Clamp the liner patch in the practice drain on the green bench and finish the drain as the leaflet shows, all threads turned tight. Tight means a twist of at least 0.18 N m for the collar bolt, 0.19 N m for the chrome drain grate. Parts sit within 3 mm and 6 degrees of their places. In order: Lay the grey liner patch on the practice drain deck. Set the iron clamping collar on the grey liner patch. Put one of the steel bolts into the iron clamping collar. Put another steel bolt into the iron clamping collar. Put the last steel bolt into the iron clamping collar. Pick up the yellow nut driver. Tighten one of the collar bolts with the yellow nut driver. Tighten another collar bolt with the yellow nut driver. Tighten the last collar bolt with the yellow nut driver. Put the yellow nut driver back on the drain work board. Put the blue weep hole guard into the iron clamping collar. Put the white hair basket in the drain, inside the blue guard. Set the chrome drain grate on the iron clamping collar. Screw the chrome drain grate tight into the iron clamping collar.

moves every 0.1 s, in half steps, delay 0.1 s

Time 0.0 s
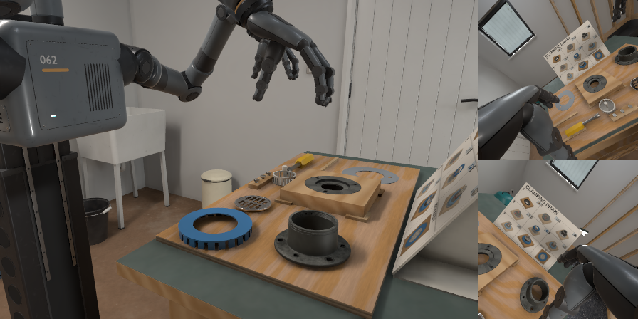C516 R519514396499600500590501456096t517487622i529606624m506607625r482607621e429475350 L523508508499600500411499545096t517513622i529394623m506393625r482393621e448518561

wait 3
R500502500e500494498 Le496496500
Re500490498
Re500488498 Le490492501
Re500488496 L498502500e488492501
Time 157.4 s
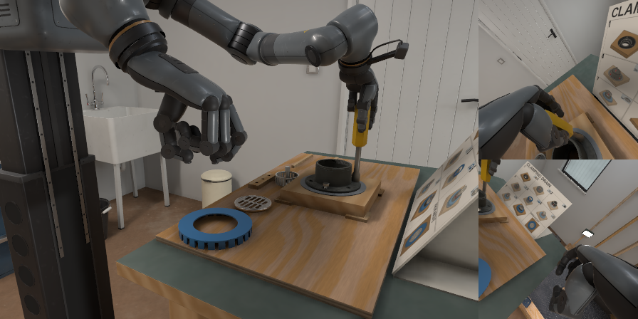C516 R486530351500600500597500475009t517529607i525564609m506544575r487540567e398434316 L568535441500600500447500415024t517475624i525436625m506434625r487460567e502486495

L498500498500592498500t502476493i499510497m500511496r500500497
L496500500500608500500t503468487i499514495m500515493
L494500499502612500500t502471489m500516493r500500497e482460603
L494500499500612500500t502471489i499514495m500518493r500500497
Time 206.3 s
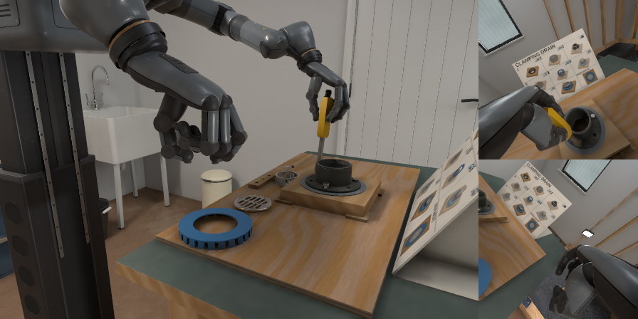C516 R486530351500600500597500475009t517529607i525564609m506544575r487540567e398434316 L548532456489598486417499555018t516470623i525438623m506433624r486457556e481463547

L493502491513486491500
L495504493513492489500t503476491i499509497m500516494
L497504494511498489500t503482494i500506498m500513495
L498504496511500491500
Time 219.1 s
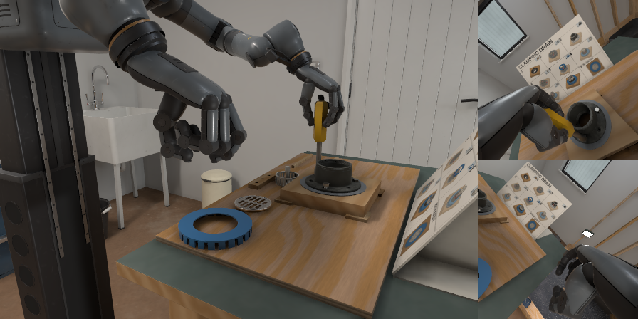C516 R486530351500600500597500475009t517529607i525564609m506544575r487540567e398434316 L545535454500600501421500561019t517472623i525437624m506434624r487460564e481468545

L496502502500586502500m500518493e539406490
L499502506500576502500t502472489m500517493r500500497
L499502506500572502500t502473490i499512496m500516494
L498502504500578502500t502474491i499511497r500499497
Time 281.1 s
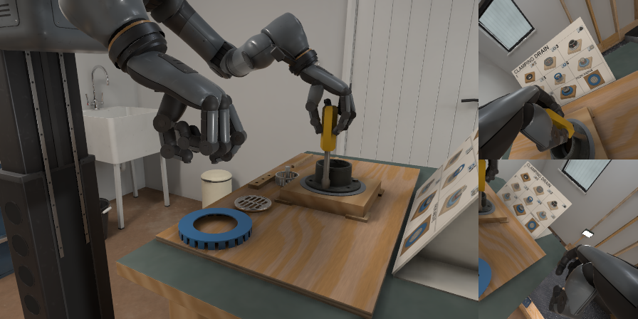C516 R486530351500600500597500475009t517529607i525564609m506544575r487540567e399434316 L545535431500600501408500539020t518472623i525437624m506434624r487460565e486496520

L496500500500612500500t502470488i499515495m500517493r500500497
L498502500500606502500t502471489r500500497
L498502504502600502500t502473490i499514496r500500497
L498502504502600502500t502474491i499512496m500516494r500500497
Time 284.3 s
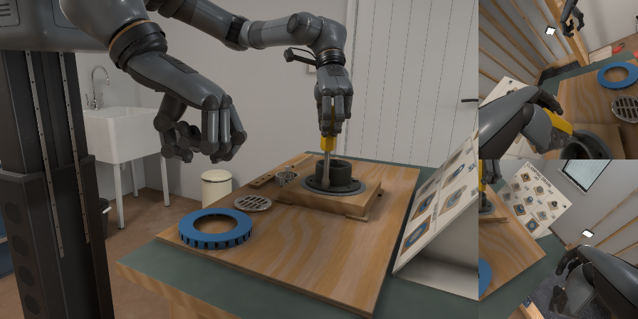C516 R486530351500600500597500475009t517529607i525564609m506544575r487540567e399434316 L545535432499600501488499599033t516478623i526428624m506428624r487460566e496476527

L502498498496398498500
L504498496498396498500
L504498496498394498500
L504498496500392498500
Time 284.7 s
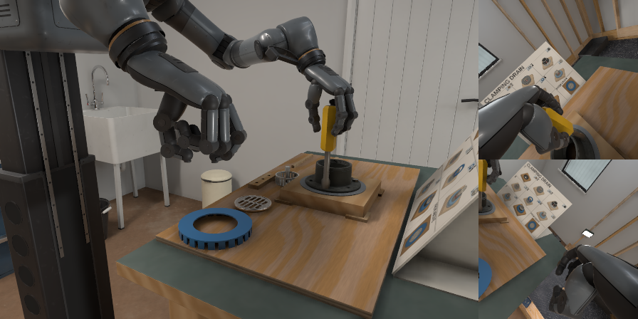C516 R486530351500600500597500475009t517529607i525564609m506544575r487540567e399434316 L545535431499600500418500557033t516478623i526428624m506428624r487460566e485493525

L504500498500394498500
L504500498500394498500
L502500498500398500500
L500498498502430500500
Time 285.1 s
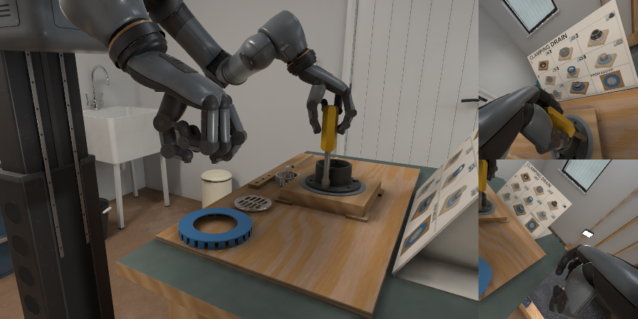C516 R486530351500600500597500475009t517529607i525564609m506544575r487540567e399434316 L546535431500600499400500493033t516478623i526428624m506428624r487460566e483503512

L498498498502468500500
hold
hold
hold
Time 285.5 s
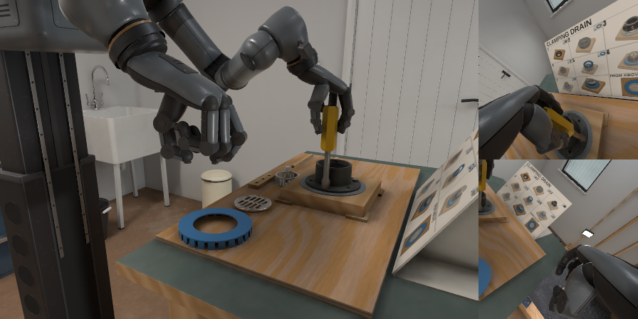C516 R486530351500600500597500475009t517529607i525564609m506544575r487540567e399434316 L546534430500600500405500470033t516478623i526428624m506428624r487460566e483506502

hold
L500500500500502500500t500496500i500504500m500503500
L500500500500506500500t500491500i499509500m500509500
L500500500500516500500t501496500i500501500m500501500
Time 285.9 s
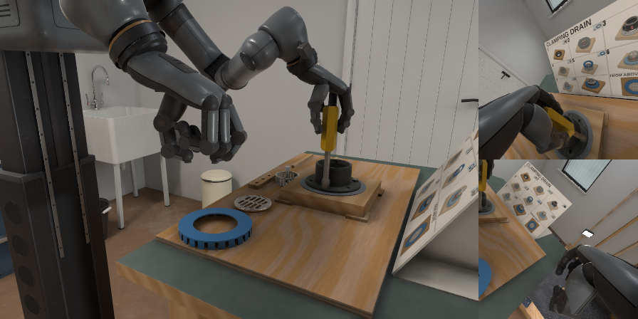C516 R486530351500600500597500475009t517529607i525564609m506544575r487540567e399434316 L546534430500600500404500471029t517476623i526430624m506430624r487460566e483506502

L500500502500530500500t501487497i500506499m500505499r500500498
L498502502502560500500t503475492i499510497m500510496r500500497
L498502502502590498500t503470488i499515495m500515494e500462586
L498502502500606500500t502473489r500500497
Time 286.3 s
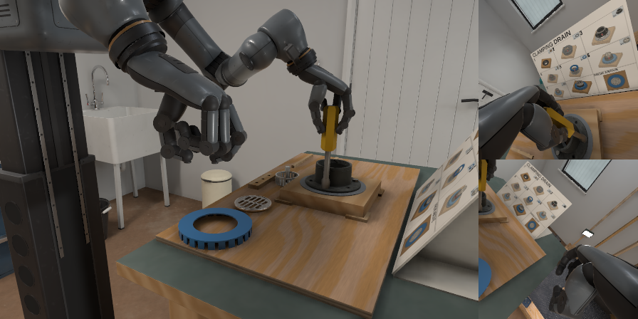C516 R486530351500600500597500475009t517529607i525564609m506544575r487540567e399434316 L545535430500600501400500504020t518470623i525434624m506432624r487460564e483504509

L496502502500610500500t502472489i499516495m500518493r500500497
L496502502500612500500
L496502500500610500500r500500497
L498504502500606502500i499514495m500517493
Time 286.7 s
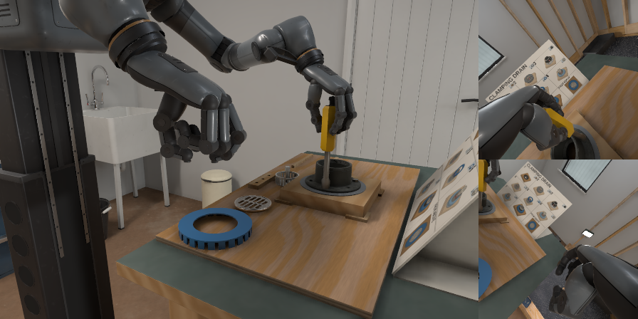C516 R486530351500600500597500475009t517529607i525564609m506544575r487540567e399434316 L545535431501600501434500575019t517470623i525435624m506433624r487460561e485492526

L500504502502602502500t502473489i499513496m500516494r500499497
L500504504502602502500
L498504504500606502500t502474490r500499498
L498502502500606502500m500515494r500499498
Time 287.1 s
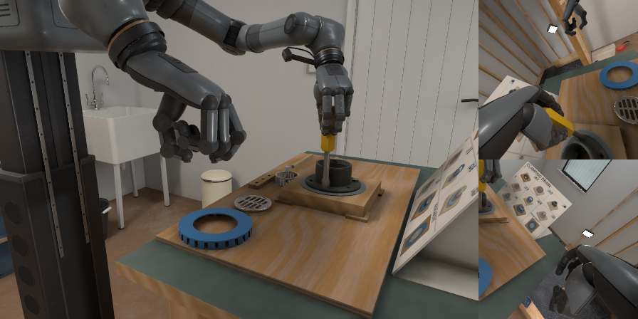C516 R486530351500600500597500475009t517529607i525564609m506544575r487540567e399434316 L545534432501600501513499599019t517470623i525435624m506433624r487458558e496478524

L500502502500608502500t502475490i499512496
L502502502502612502500r500499499
L500502502502612502500
L500502500502612500500
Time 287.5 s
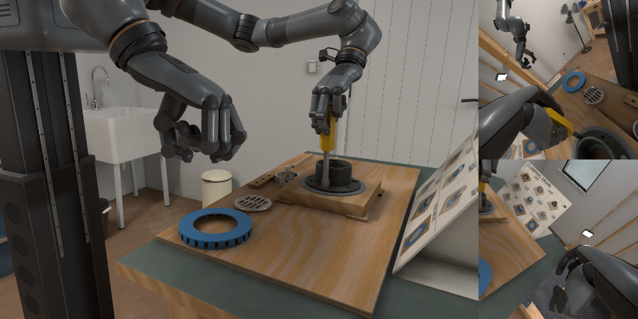C516 R486530351500600500597500475009t517529607i525564609m506544575r487540567e399434316 L545535432501600500573500568019t517470623i525435624m506433624r486457556e503477510

L502502500504610500500e528474396
L502500500504580500500
L500500500502536502500
hold
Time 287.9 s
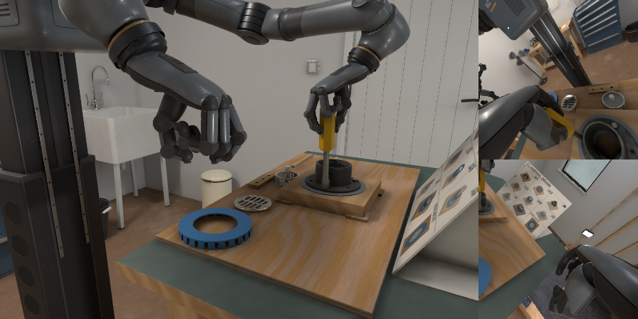C516 R486530350500600500597500475009t517529607i525564609m506544575r487540567e399434316 L546535432500600499599500510019t517470623i525435624m506432624r486457556e509473491

hold
L498502502502498500500t501477491
L498502500502496500500t500489497i500505499m500507498
L498502498500492500500t501500500i500499500m500500501
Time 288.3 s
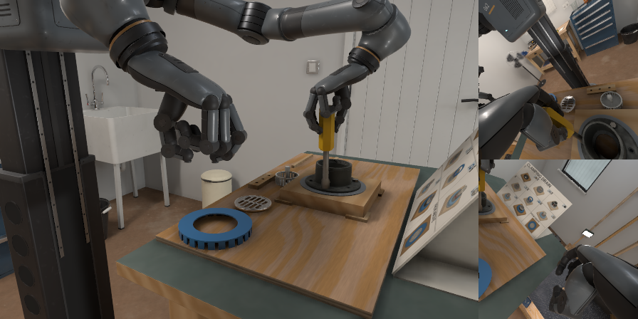C516 R486530351500600500597500475009t517529607i525564609m506544575r487540567e399434316 L545535433500600500600500510019t517470623i525435624m506432624r486457556e509473490

L500502500500484500500t501501500m500499500
L500502502500472500500t501501500i500498500m500498500e498500526
L500500502500456500500t500501500i500498500m500498499
L498500500498426500500t500503500i500496500m500497500
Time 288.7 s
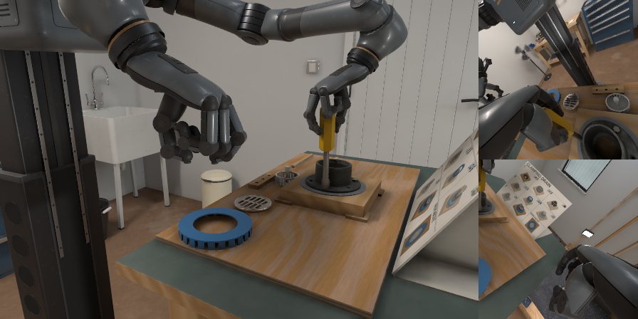C516 R486530351500600500597500475009t517529607i525564609m506544575r487540567e399434316 L545535432500600501595499530025t517473623i525433624m506430625r486457556e508474496

L496500500498398500500m500497500
L496500500498384500500m500498500e464510611
L496498500498384500500i500501500
L498498498496390500500t500502500i500501500m500502500r500501502
